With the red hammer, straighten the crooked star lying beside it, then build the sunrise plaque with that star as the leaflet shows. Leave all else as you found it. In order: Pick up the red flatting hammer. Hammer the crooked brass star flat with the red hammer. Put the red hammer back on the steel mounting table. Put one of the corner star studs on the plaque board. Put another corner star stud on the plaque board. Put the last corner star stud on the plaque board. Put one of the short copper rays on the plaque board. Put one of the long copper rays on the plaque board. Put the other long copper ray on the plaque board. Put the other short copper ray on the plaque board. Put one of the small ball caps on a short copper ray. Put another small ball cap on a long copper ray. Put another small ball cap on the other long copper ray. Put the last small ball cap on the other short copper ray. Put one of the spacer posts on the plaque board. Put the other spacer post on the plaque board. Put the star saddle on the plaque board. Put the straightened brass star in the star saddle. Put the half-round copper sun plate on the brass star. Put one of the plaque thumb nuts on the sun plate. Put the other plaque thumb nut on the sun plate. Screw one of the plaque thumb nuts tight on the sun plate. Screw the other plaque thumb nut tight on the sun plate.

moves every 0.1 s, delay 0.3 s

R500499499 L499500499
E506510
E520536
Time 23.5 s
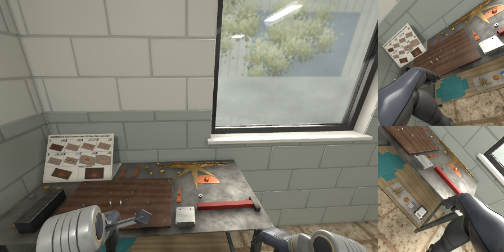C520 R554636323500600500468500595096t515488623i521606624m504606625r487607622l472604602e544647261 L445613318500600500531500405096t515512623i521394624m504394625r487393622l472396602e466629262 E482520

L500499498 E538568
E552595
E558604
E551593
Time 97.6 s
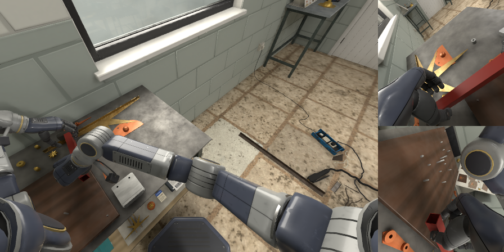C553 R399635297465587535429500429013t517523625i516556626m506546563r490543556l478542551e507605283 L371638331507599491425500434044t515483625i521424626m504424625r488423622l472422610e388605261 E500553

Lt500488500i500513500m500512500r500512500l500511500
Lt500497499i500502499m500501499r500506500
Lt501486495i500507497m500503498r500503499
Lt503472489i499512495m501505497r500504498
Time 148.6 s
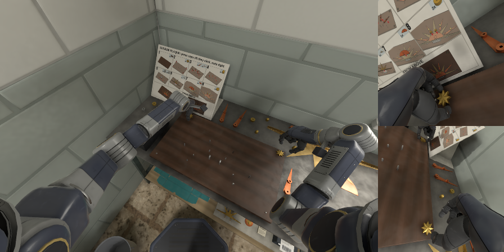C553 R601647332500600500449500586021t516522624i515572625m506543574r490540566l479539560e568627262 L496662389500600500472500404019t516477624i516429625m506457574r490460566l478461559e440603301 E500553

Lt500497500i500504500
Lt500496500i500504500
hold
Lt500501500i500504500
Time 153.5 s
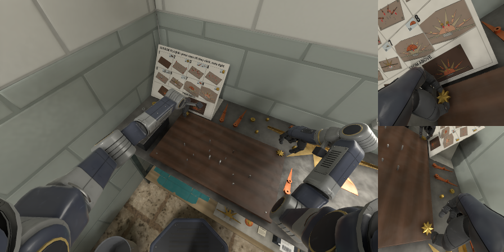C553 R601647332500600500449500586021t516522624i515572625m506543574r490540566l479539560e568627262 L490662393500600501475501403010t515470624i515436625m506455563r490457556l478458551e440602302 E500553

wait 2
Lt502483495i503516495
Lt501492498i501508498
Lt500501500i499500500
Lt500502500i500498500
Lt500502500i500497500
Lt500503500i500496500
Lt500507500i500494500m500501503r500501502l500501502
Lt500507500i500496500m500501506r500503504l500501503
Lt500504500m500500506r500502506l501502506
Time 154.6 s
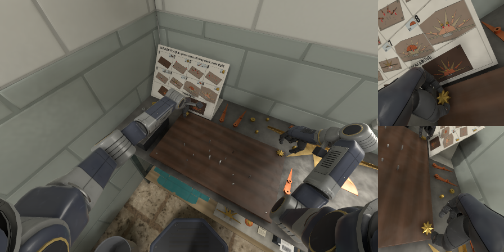C553 R601647332500600500449500586021t516522624i515572625m506543574r490540566l479539560e568627262 L490662393500600501475501403014t515473624i515433625m506455563r490457556l478458551e440602302 E500553

Lm500500506r500501504l500501504
Lm500501505l500500503
Lm500501504r500500502l500500502
hold
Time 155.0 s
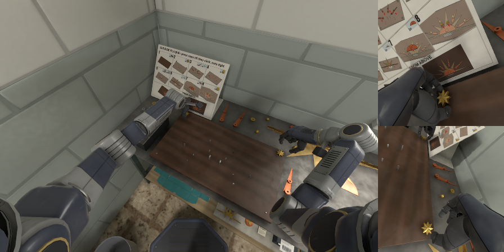C553 R601647332500600500449500586021t516522624i515572625m506543574r490540566l479539560e568627262 L490662393500600501475501403022t515479624i515428625m506456569r490460561l478460555e440602302 E500553

L498493498r500500502
L497483498r500500502l501500501
L484474499500501500500r500500502
L466467500499503500500
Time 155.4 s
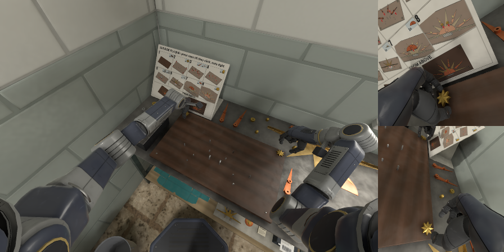C553 R601647332500600500449500586021t516522624i515572625m506543574r490540566l479539560e568627262 L490661393500600501475501403022t515479624i515428625m506457574r490460564l478460558e439602302 E500553

L450472499499505499500l500501501
L441482498500506499500
L436493493499506500500e464504486
L436499489499506500500e465505483
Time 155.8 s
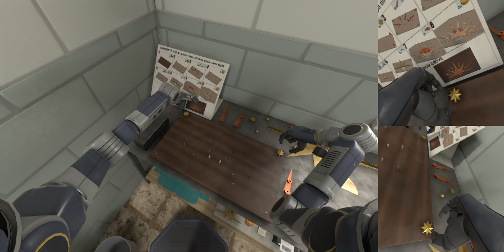C553 R601647332500600500449500586021t516522624i515572625m506543574r490540566l479539560e568627262 L481650393500600501472500404022t515479624i515428625m506457574r490460566l479460559e429602300 E500553

L442508487500506500500
L450517485500506500500
L462520487499504500500
L474516491499503500500
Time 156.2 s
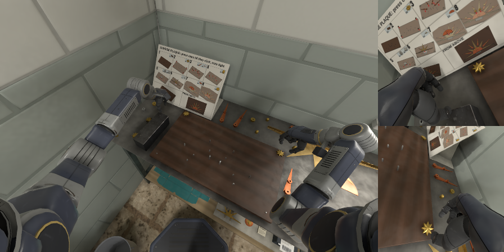C553 R601647332500600500449500586021t516522624i515572625m506543574r490540566l479539560e569627262 L454647390500600500464500407022t515479624i515428625m506457574r490460566l478461560e414605292 E500553

L486509494
L494503497
hold
hold
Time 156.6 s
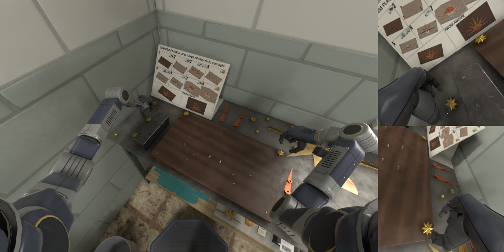C553 R601647332500600500449500586021t516522624i515572625m506543574r490540566l479539560e569627262 L439655385500600500458500409022t515479624i515428625m506457574r490460566l478461560e411608286 E500553

hold
L500500499
hold
L501500499
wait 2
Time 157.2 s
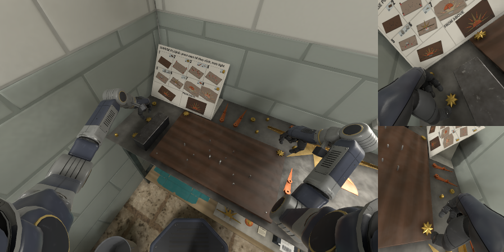C553 R601647332500600500449500586021t516522624i515572625m506543574r490540566l479539560e569627262 L438656385500600499458499409022t515479624i515428625m506457574r490460566l478461560e410608286 E500553

L500502499
L500510499
L500519500501500500500
L500523500
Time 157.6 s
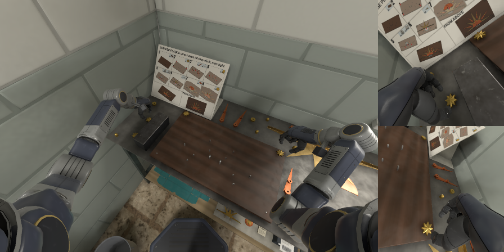C553 R601647332500600500449500586021t516522624i515572625m506543574r490540566l479539560e569627262 L439656385500600499458499409022t515479624i515428625m506457574r490460566l478461560e411609286 E500553

L500520500
L500511499
hold
hold
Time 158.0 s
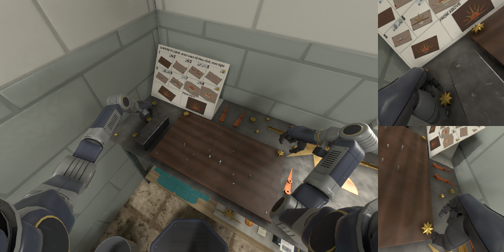C553 R601647332500600500449500586021t516522624i515572625m506543574r490540566l479539560e569627262 L439665385500600500458500409022t515479624i515428625m506457574r490460566l478461560e413610286 E500553

Lt500496500i500503500
Lt500495500i500504500
Lt500495500i500504500
Lt500496500i500504500
Lt500496500i500504500
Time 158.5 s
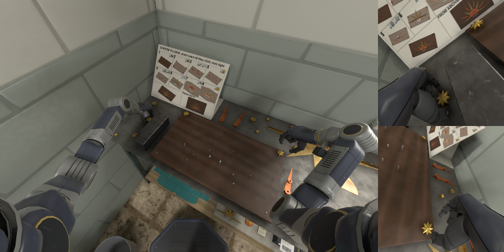C553 R601647332500600500449500586021t516522624i515572625m506543574r490540566l479539560e569627262 L439666385500600500458500409019t515477624i515429625m506457574r490460566l478461560e413611286 E500553

Lt500496500i500504500
Lt500496500i499500500
L500500499t500496499i500505499
Lt500492498i501509498m500500497r500500497l501500497
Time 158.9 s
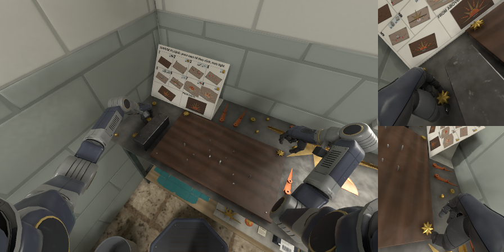C553 R601647332500600500449500586021t516522624i515572625m506543574r490540566l479539560e569627262 L439666385500600500458500409012t515473624i515433625m506457574r490460566l478461560e413611286 E500553

Lt500493498
Lt500492498i501509498m500500497r500500497
Li501509498m500500497r500500497l501499497
Lm500500497
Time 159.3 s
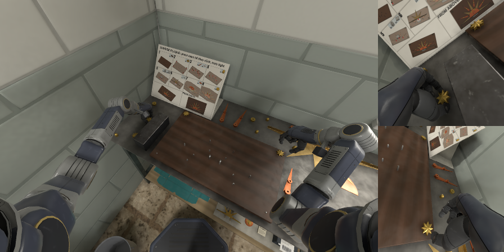C553 R601647332500600500449500586021t516522624i515572625m506543574r490540566l479539560e569627262 L439666386500600500458500409010t515471624i515434625m507457572r490460564l479461558e413610286 E500553

Lm500500497r500500497e497496502
Lm500500497r500499497l500500498e492492503
Le489489504
Lm500500497r500499497l500500498e488488505
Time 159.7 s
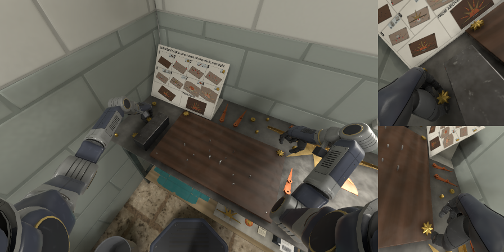C553 R601647332500600500449500586021t516522624i515572625m506543574r490540566l479539560e569627262 L439666386500600500458500409010t515471624i515435625m507456568r490460561l479460555e413610286 E500553

L499499499e488487505
Lt501490498m500499498r500499498l500499499e489485506
Lt501492498m500499498l500499499e490484507
Lr500499499e491484507
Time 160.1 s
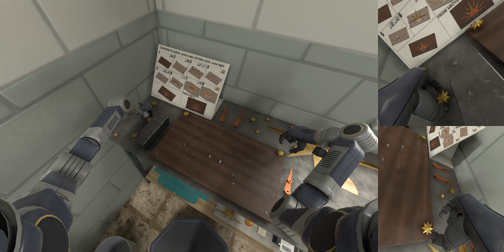C553 R601647332500600500449500586021t516522624i515572625m506543574r490540566l479539560e569627262 L439666385500600500458500409010t515471624i515435625m507456565r490459558l479460553e407605288 E500553

Lr499498499l500499499
hold
hold
L500489498
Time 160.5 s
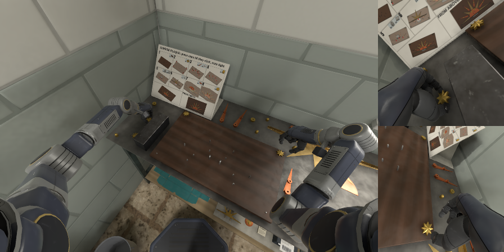C553 R601647332500600500449500586021t516522624i515572625m506543574r490540566l479539560e569627262 L439666385500600500458500409011t515471624i515435625m507455563r490458556l478459551e403600289 E500553

L501477497e490490500
L503463490500501500500e483487496
R500499499 L505454481500502500500e479487491
L507450474500503500500t501490498i502509498e478487488
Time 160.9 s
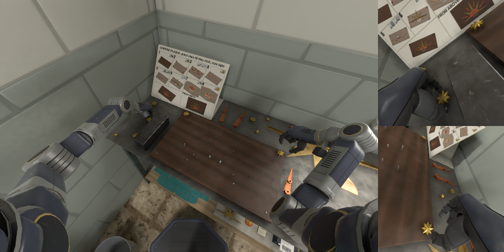C553 R601647332500600500449500586021t516522624i515572625m506543574r490540566l479539560e569627262 L439663385500600500458500409011t515471624i515435625m507455563r490457556l478458551e401598289 E500553

L510451469500504500500t501489497i502511497e479487487
L513461461500505499500t501487496i502513496e481492483
L515474452499505499500t501485496i502515495e483499478
L517487446499506500500t501484495i502517494e486505475
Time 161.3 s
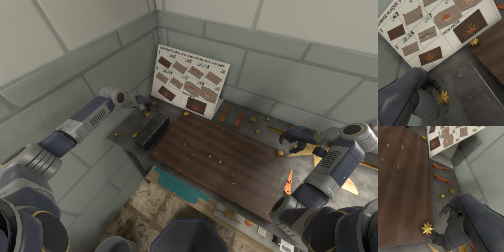C553 R601647332500600500449500586021t516522624i515572625m506543574r490540566l479539560e569627262 L441644377500600501455501411010t515471624i515435626m507455563r490457556l478458551e391592283 E500553

L518498444499507500500t502482494i503518494e489510472
L517514447499506500500e494517470
L516527453499505500500e499521469
L514534462499505499500e503521472
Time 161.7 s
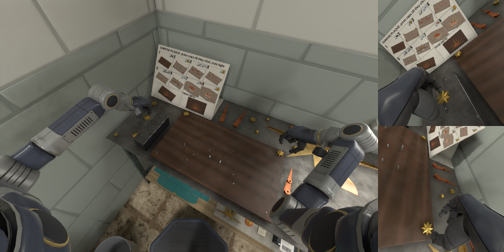C553 R601647332500600500449500586021t516522624i515572625m506543574r490540566l479539560e569627262 L448635356500600501448501415010t515470624i515436625m507455563r490457556l478458551e384594272 E500553

L510535471500504500500e505518476
L507528479500503500500t502485496i502515496
L505518486t501491498i501509498m500499500
L502509492t501493498i501508498
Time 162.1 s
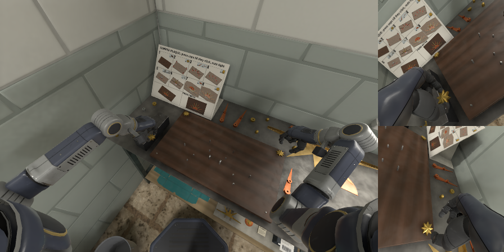C553 R601647332500600500449500586021t516522624i515572625m506543574r490540566l479539560e569627263 L454647338501600500442501419009t515470624i516436625m507455563r490457556l478458551e385603259 E500553

hold
hold
hold
L501506498
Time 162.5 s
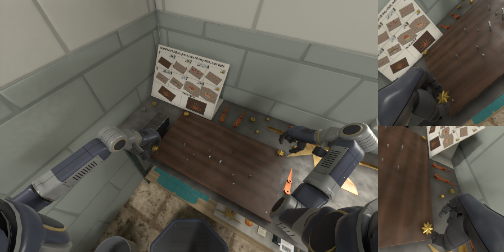C553 R601647332500600500449500586021t516522624i515572625m506543574r490540566l479539560e569627263 L456654333500600500441501420011t515471624i516435626m507455563r490457556l478458551e386606255 E500553

L503512497
L502511497
L500507498
L500504499
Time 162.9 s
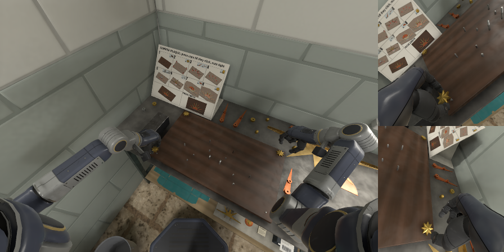C553 R601647332500600500449500586021t516522624i515572625m506543574r490540566l479539560e569627263 L457657332501600500440500420011t515471624i516435625m507455563r490457556l478458551e387607255 E500553

L500503499
L500503499
L499503499
L499502499
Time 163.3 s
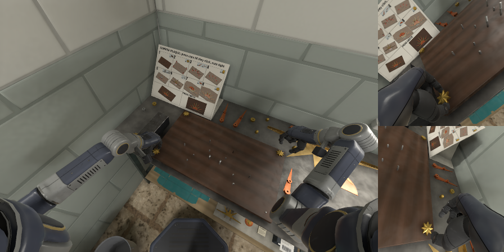C553 R601647332500600500449500586021t516522624i515572625m506543574r490540566l479539560e569627263 L457659332501600500440500420011t515471624i516435625m507455563r490457556l478458551e388608254 E500553

L500502499
L500502499
L500502499
hold
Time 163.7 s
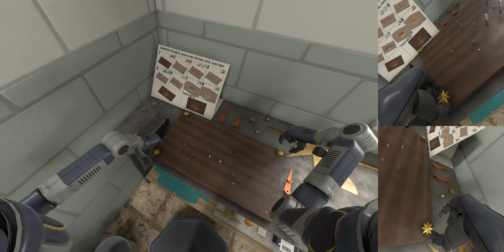C553 R601647332500600500449500586021t516522624i515572625m506543574r490540566l479539560e569627263 L457661332501600500440500420011t515471624i516435625m507455563r490457556l478458551e388608254 E500553

hold
hold
L500501499
L500502499
L500502499
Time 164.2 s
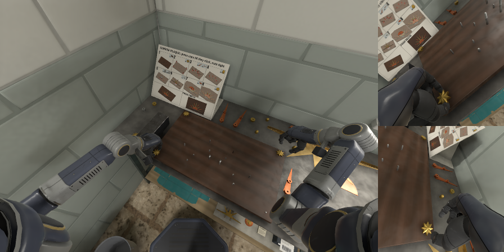C553 R601647332500600500449500586021t516522624i515572625m506543574r490540566l479539560e569627263 L457661332500600500440500420011t515471624i516435626m507455563r490457556l478458551e388609253 E500553

L499503499
Lt501491498
Lt502489498i501511497
Lt502487497i501513496
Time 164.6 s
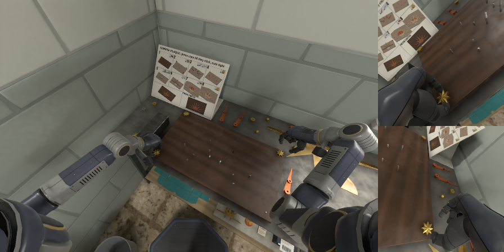C553 R601647332500600500449500586021t516522624i515572625m506543574r490540566l479539560e569627263 L457662332501600500440501420011t515471624i516436625m507455563r490457556l478458551e388609253 E500553

Lt502485496i502514495
Lt502484495i502516495
Lt503482494i503518494
Rt499500501
Rt499496501i500505501m500500505
Rt499486502i502516502m499504521 Lt502483495
Rt500475501i505525501m498525543
Rt500472498i507526498m499549545
Rt501480497m501557528
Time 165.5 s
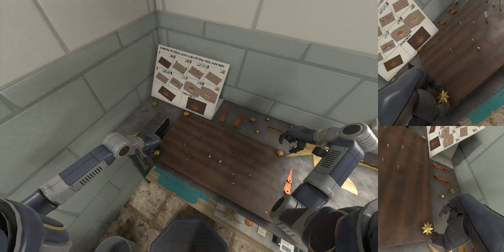C553 R601647332500600500449500586025t515520625i516575626m506543577r490540566l479539560e569627263 L457662332501600500440501420010t516470624i516436625m507455563r490457556l478458551e388609253 E500553

Ri504508497m502535507
Rt500496499m502518499
hold
L500499499
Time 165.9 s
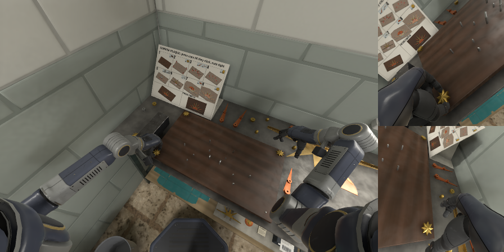C553 R601647332500600500449500586094t515490624i522603625m505596627r490540566l479539560e569627263 L457662332501600500440501420010t515470624i516436625m507455563r490457556l478458551e388609253 E500553

hold
hold
hold
R507501504501505500500t500506501i500500499m500497500 L500501499t502485495i502515495
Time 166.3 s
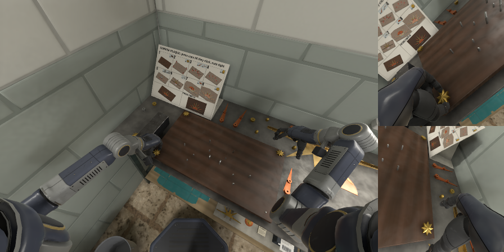C553 R601647332500600500449500586096t515488623i524602626m507606625r490540566l479539560e569627263 L457662332500600500440500420010t515470624i516436625m507455563r490457556l478458551e388609253 E500553

R516504510501512501500t500509501i500493500m500489500 L500502499t501494498i501506498
R527507517501519501500t500508501m500489500 Lt500501500i500499500
R535509524501525500500t500506500i500498499m500495500 L500500499t500502500i500498500
R540510527501529500500i500500499m500498500 L500491499t500503500i500497500
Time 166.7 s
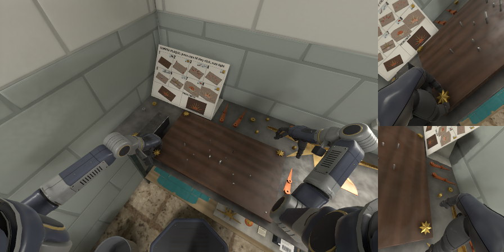C553 R604648335500600500457500590092t515493624i524599627m507602625r490540566l479539560e569627264 L457662332501600500440501420010t515470624i516436625m507455563r490457556l478458551e388609254 E500553

R542510528502530500500t500506501m500497500 L498479500t500501500i500499500
R542509528502531499500t500501500i500499500m500499500 L493465504t500504500i500497500m500500501
R541509528502531499500t500499500 L486455509t500505500i500496500m500501505r500501502l500501501
R538509525502528499500 L479452514m500501506r500502506l501502505
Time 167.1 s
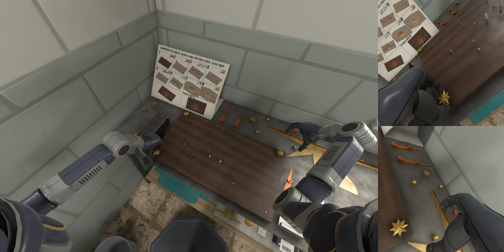C553 R621653346499600502496498600080t515500624i524595625m507595625r490540566l479539560e573624269 L457658332501600500441500420014t515473624i516433625m507455563r490457556l478458551e387608254 E500553

R532508522501524498500 L473455519i499497500m499500506r500501504l500502504
R524505516501518498500 L465471526m499500506r500501506l501501506e488475513
R516502511501512499500 L458490531m500501505r500501505
R507501505501506499500 L458510530500500500500m500500502l501500504
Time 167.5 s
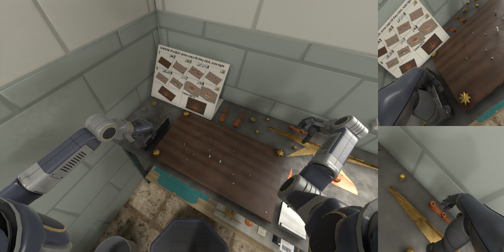C553 R637657357500600503537497593080t515499624i524595626m507595625r490540566l479539560e576618276 L448638338500600500440501420021t515478624i516429625m507456569r490459560l478460555e381598259 E500553

L463526526m500500502
R500499499 L472536520r500500501
L481538513e509511504
L487531508
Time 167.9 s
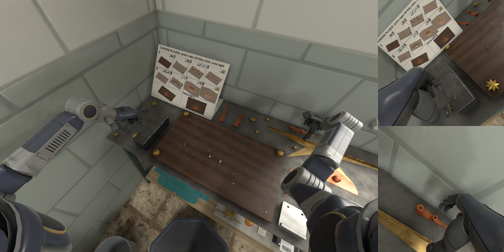C553 R642658361501600504547496588080t515499624i524595626m507595625r490540566l479539560e578616279 L431641351500600500440500420021t515478624i515427625m506456573r490460565l479461559e380595262 E500553

L492521505
L496510502
hold
L500499499500500501500
